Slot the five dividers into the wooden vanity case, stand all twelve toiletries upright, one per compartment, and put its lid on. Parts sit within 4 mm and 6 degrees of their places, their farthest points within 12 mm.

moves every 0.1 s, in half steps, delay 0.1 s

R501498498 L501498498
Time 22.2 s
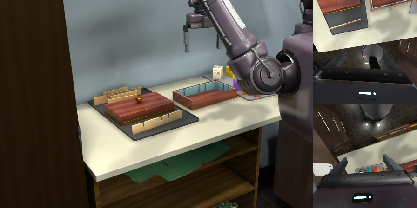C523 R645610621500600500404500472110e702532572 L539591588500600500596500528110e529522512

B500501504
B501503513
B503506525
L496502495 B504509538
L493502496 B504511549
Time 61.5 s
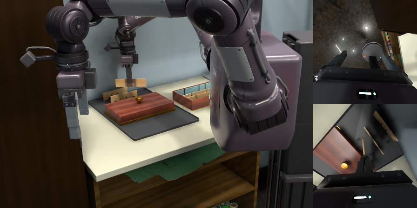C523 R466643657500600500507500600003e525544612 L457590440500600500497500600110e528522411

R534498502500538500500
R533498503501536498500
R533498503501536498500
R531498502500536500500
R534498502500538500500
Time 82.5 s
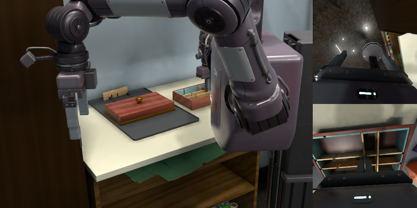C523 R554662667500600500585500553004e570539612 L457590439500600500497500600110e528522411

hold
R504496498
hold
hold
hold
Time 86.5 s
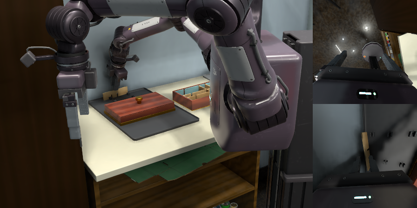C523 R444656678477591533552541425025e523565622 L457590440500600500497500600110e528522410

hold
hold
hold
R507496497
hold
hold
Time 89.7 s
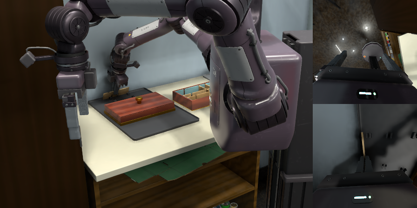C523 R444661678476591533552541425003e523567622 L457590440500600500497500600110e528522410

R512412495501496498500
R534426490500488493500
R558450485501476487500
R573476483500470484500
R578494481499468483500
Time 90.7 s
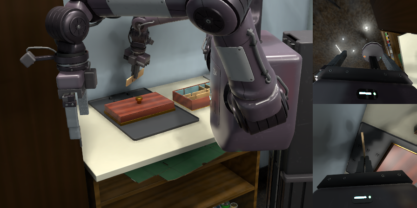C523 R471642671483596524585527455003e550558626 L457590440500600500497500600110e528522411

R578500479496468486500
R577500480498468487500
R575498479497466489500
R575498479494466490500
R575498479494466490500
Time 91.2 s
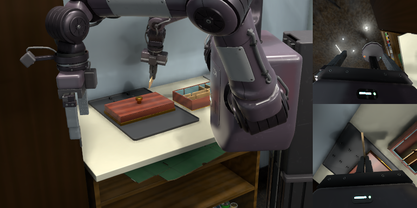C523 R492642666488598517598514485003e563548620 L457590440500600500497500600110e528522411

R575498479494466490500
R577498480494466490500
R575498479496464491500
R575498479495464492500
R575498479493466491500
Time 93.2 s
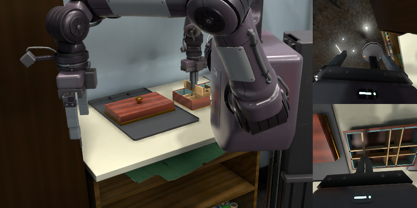C523 R536650655500600500585500553003e576535607 L457590440500600500497500600110e528522411

R501498498
hold
R501498498
hold
R501502498
R502508497
R504514498
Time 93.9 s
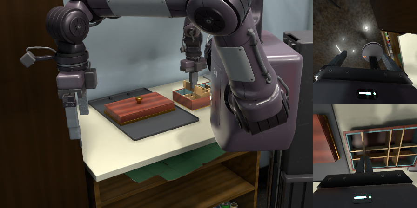C523 R536651655500600500585500553003e576536607 L457590440500600500497500600110e528522411

R504518498
R501514498502500501500
hold
hold
hold
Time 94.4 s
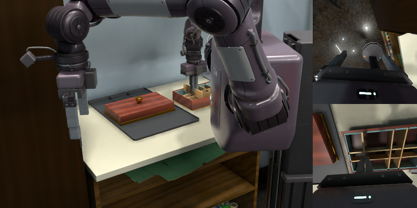C523 R536655655500600500585500553003e576537609 L457590440500600500497500600110e528522411

R501514498
R501530498
R503538499
R503534499
R502520497
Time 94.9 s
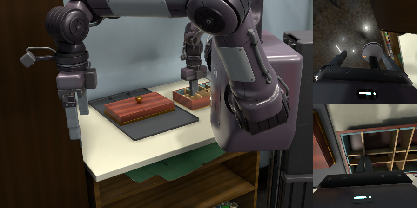C523 R536661655500600500585500553003e575540612 L457590440500600500497500600110e528522411

R502506497
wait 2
R501502498500500500511
hold
R501500498
hold
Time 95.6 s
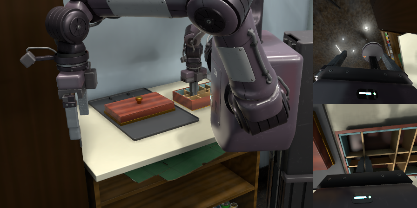C523 R536662655500600500585500553003e574541613 L457590439500600500497500600110e528522411

hold
hold
hold
hold
hold
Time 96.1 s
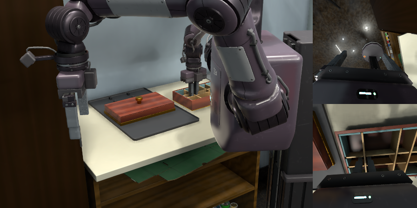C523 R536663655500600500585500553014e574541613 L457590440500600500497500600110e528522411

hold
R503474499
R504452498
R502462497e482466480
Re454464487
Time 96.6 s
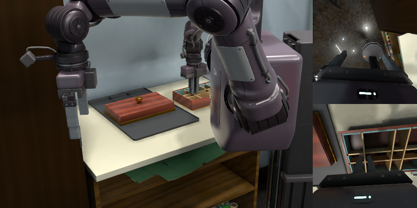C523 R536656655500600500585500553014e575538610 L457590440500600500497500600110e528522411

Re443468490
Re442472489
Re441476486
R504498498e440480488
Re439484489
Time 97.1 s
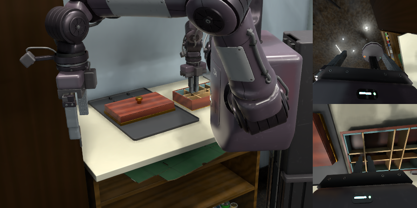C523 R536656655500600500585500553014e561530606 L457591440500600500497500600110e528522411

Re439488489
Re438494491
Re436498490
Re436502490
Re438508491
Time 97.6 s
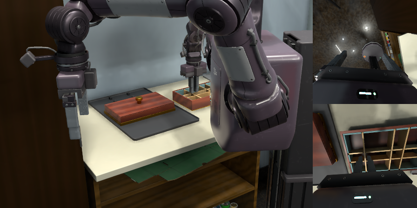C523 R536656655500600500585500553014e540527603 L457590440500600500497500600110e528522411

Re437512493
Re437516493
Re439522494
Re439526494
Re440530495
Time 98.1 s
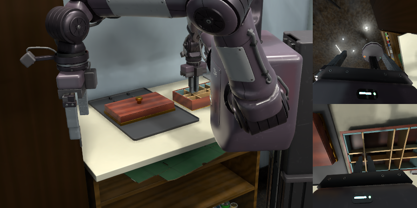C523 R536656655500600500585500553014e526531601 L457590440500600500497500600110e528522411

Re442534496
Re444538497
Re446544496
Re449548495
Re453550498
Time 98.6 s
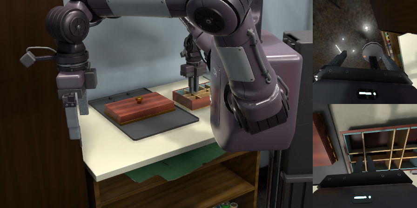C523 R536656655500600500585500553014e510541600 L457591440500600500497500600110e528522410

Re461548500
R507492500500500500540e457560498
R511478502500504500540e453580498
R513466501499506502540e469560501
R514464499499506502540
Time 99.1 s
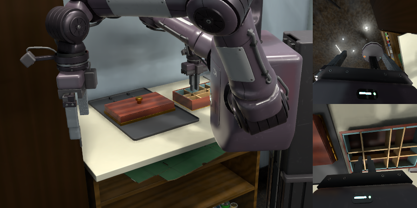C523 R537653656501600500586499551021e497558599 L457590440500600500497500600110e528522411

R516464500500506500540
R532472505500512500540
R556486515502524501532e542466527
R575498519500532500500e562454537
R579502519499536502500e568458538
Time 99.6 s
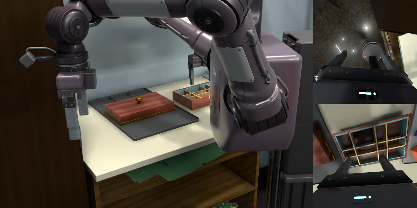C523 R547646658500600500592500538089e501555602 L457591439500600500497500600110e528522410

R581502520500536500500e564474538
R579502519500534500500
R578502518501534498500
R579502519501536498500
R580502522502536501500
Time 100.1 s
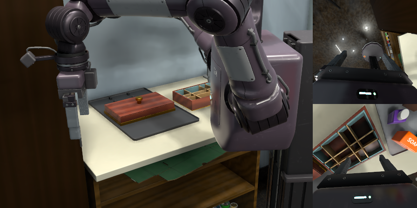C523 R568648664500600500600500505089e519550613 L457590440500600500497500600110e528522410

R581504520502534501500
R581502520500534500500
R578502521500536500500e557528529
R579502519501536498500
R579502519501534498500e568520519
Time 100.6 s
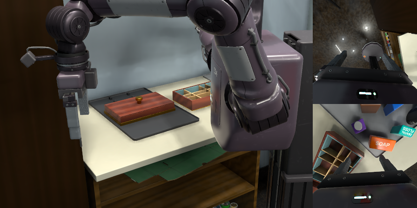C523 R590649670500600500596500471089e536555623 L457590440500600500497500600110e528522410

R569502517502530501500e568508510
R556502512502524501500e558502504
R537500508500516500500e539498500
R517498503
hold
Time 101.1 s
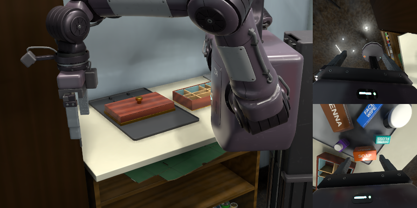C523 R605650674499600500587500450089e553558626 L457590440500600500497500600110e528522411

hold
hold
R501512498
R499526497
R499530497
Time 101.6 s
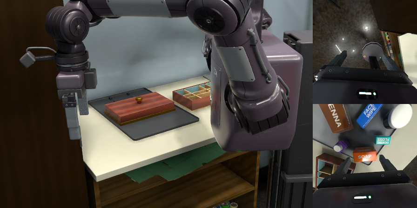C523 R605651674500600500587500450089e553558626 L457590439500600500497500600110e528522411

R501526498500500500497
R501518498
R501510498
hold
hold
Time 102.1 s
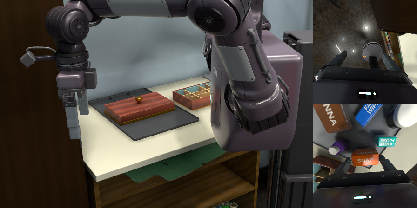C523 R604657674500600500587500450087e553561627 L457590440500600500497500600110e528522411

R504498498500500500497
hold
R501500498500500500497
hold
R501498498500500500497
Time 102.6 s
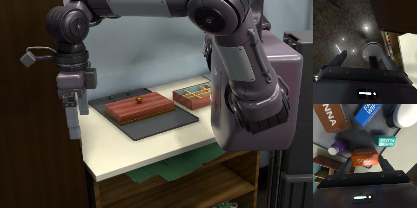C523 R605657674500600500587500450080e553561627 L457590440500600500497500600110e528522411

hold
hold
R503470499
R501440498
R499416495502498501500e498440476
R491410492502492501500e498430468
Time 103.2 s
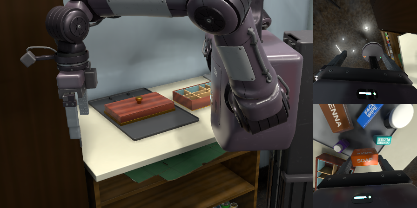C523 R604649674500600500587500450078e553558626 L457590440500600500497500600110e528522411

R468430483500480500500e472446472
R447460476500468500500
R436484474500464500500
R434496475500462500500
R435500473499462502500
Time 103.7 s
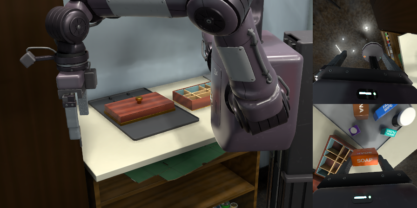C523 R592636669500600500596500473078e542545619 L457591440500600500497500600110e528522411

R437498469499462502500
R438498470500462500500
R436498471500462500500
R436496471500462500500
R435496473499464502500
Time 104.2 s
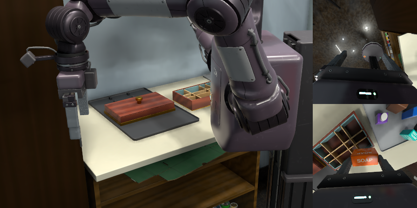C523 R573636662500600500599500511078e525543612 L457590439500600500497500600110e528522411

R435498473499464502500e447502468
R437498472500462500500
R437500472500462500500
R441506474499466502500e453510465
R458524480499476502500e466520482
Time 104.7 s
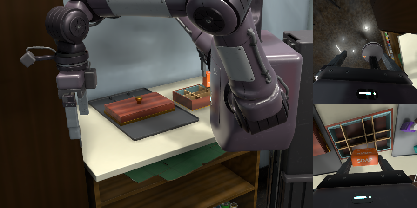C523 R555637655500600500589500545078e510543602 L457590440500600500497500600110e528522411

R478540489500486500500
R495534497
R501518498
hold
hold
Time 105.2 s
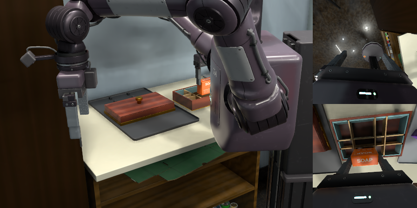C523 R550645653500600500585500553078e505547600 L457590440500600500497500600110e528522411

R502496497502500501500
hold
hold
R503516499
R504536498e507504511
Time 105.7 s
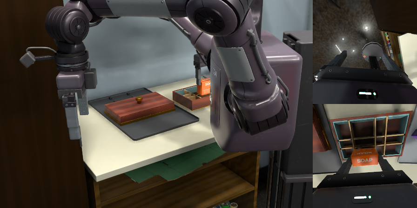C523 R550646653500600500585500553078e505548601 L457590440500600500497500600110e528522411

R504548498e515498514
R501546498e520494514
R501530498e515492509
R501510498500500500504e511490502
Re505494499
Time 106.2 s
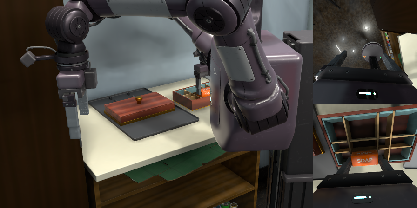C523 R550656653500600500585500553079e509546604 L457590440500600500497500600110e528522411

R502500497
hold
hold
hold
hold
R504472498500500500497
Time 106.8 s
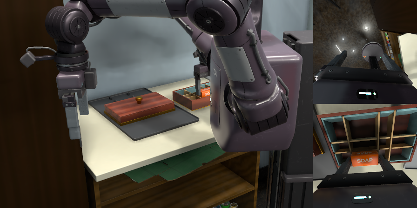C523 R550656653500600500585500553082e510546604 L457590440500600500497500600110e528522411

R511448502500504500500
R536450510500514500500
R565466520500526500500
R583484528500534500497
R587498530500536500500e554512546
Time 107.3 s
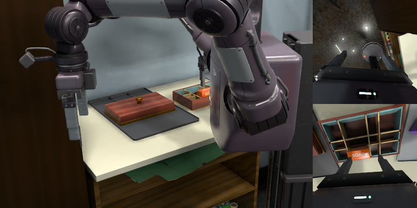C523 R557647655500600500590500544079e514542605 L457591439500600500497500600110e528522411

R586502528502536501497e554518546
R586502528502536501500
R584500527500534500497
R584500527500534500500
R586502528501536498497
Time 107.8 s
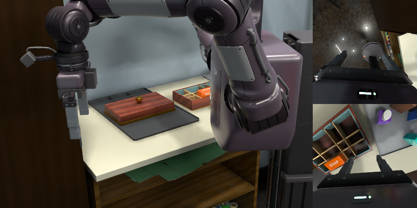C523 R581647664500600500599500511071e531546617 L457591440500600500497500600110e528522411

R588502529501536498500
R585500529502536501497
R581500527502534501500
R566502523501526498497e579490493
R551502516501520498500e580462475
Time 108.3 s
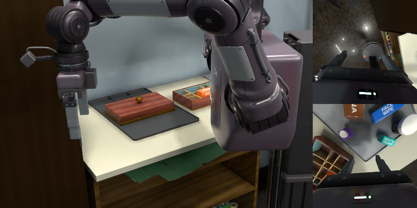C523 R606648673500600500597500474062e557551623 L457590440500600500497500600110e528522411

R545498510500518500500e576466470
R548496512500518500500e572480473
R562500521501524498500e584496473
R579502528501532498500e592514473
R583502528500536500500e587536479
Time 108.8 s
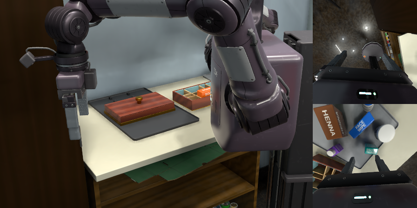C523 R619648677500600500590500457062e575547616 L457591439500600500497500600110e528522411

R581500527501534498500e572552489
R568500522501528498500e549558499
R552500514501522498500e529554506
R526498506501512498500e512536507
R506498501e502514504
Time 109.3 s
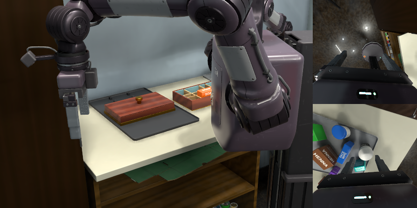C523 R638649684500600500574500433062e593560614 L457590440500600500497500600110e528522411

Re498502503
hold
R501500498
R501512498
R500524500
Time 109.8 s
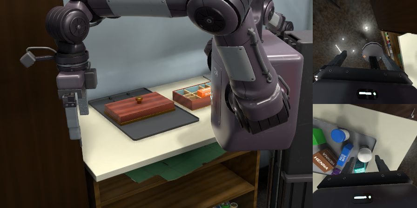C523 R639649684500600500573500432062e593562614 L457590439500600500497500600110e528522411

R502528501
R503526499500500500497
R501518498
R502508497e502520504
R502502497500500500497e501514503
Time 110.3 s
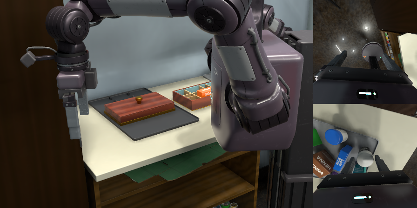C523 R639656685500600500573500432059e594568616 L457590440500600500497500600110e528522411

hold
R502498497500500500497
hold
R501498498500500500497
hold
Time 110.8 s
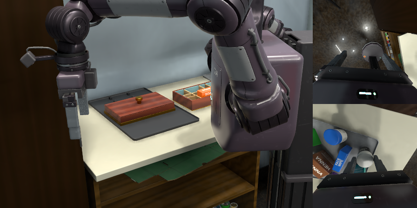C523 R639656684500600500573500432050e594568616 L457590440500600500497500600110e528522411

R501498498500500500497
hold
hold
R501472498
R499444497
R499420497
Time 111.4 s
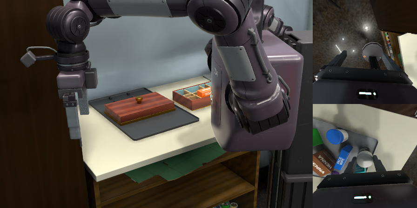C523 R639653685500600500573500432050e594567615 L457590440500600500497500600110e528522411

R490414497
R460432497500504500500
R427460498500508500500
R405484499500510500500
R398496500499510502500
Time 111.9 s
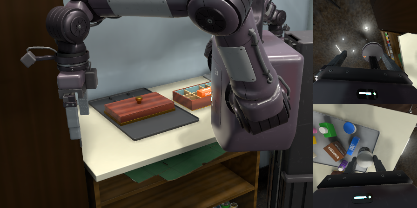C523 R627636685501600500570500429050e590552612 L457590439500600500497500600110e528522411

R398502500501510503500
R399502498502510501500
R399502498500510500500
R398502500499510502500
R398502500499510502500
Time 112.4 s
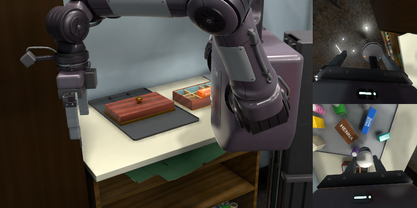C523 R598637685501600500563500422050e585543609 L457590439500600500497500600110e528522411

R400502501500510500500
R401504499500510500500
R403502498499510502500
R419500499501508503500
R440500499502506501500
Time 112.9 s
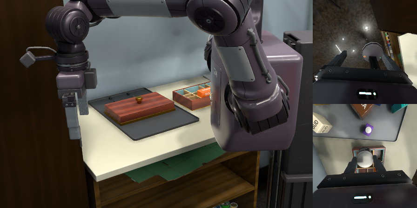C523 R568638685500600500555500416050e579543612 L457590440500600500497500600110e528522411

R466498498500504500500
R483498497
hold
hold
hold
hold
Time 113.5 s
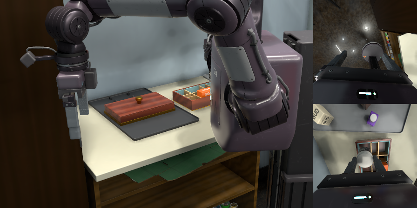C523 R563639686500600500553500415050e578543613 L457590440500600500497500600110e528522411

R501518498
R501540498
R503548499
R503544499
R504544498
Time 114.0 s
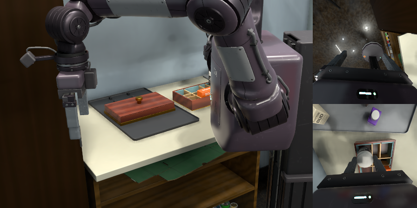C523 R563648686500600500553500415050e578548616 L457590440500600500497500600110e528522411

R502542497
R502528497
R502512497500500500505
hold
R501500498
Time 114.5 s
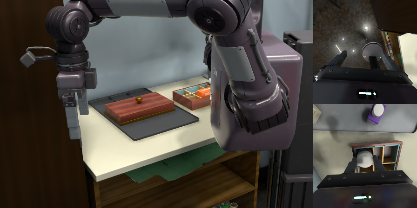C523 R563655685500600500553500415050e579551617 L457590440500600500497500600110e528522411

hold
R503498499
hold
hold
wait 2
R501472498
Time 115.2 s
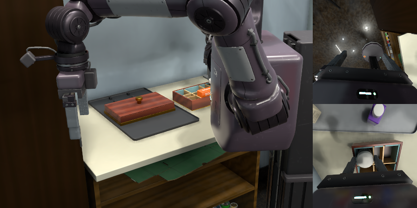C523 R563656686500600500553500415055e579551617 L457590440500600500497500600110e528522411

R499448495
R485444470
R467452446
R455470427
R447490417
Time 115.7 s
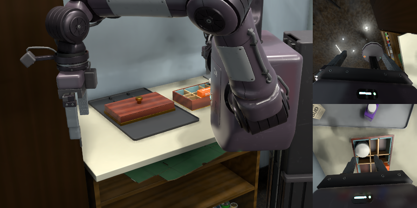C523 R559645680500600500553500415055e581544612 L457590440500600500497500600110e528522411

R445500416
R445502416e526500483
R443502415
R443500415
R446500415
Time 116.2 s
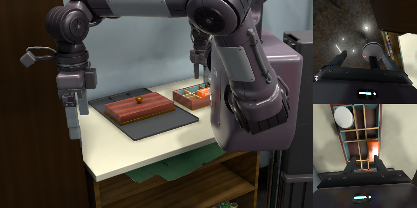C523 R543644657500600500553500415055e588541605 L457590440500600500497500600110e528522411

R448500418
R456500432e511518509
R470500449e512528514
R485498475e507520511
R498498492
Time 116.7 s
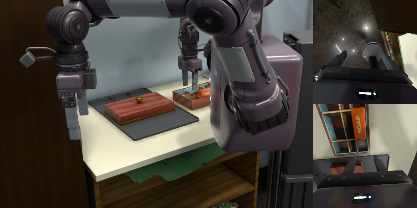C523 R530644637500600500553500415055e591545606 L457591439500600500497500600110e528522411

hold
hold
hold
B495497498
B487491494
B477484490
